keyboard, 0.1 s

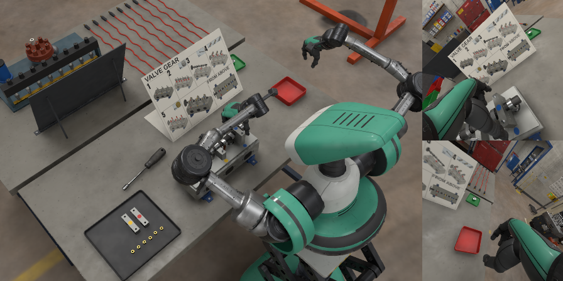R 364 1153 1266, 0 100 0, -43 1 90, 22, tips 15 21 124, 16 72 125, 6 44 74, -10 40 66, -21 39 60. L 70 1221 1006, 0 100 0, 69 -1 -72, 66, tips 15 10 124, 15 -100 126, 6 -43 74, -10 -40 66, -21 -39 59. Base. Camera 1404, -1 80 61, 100 2 0

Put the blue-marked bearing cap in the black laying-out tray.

L> f8 x1
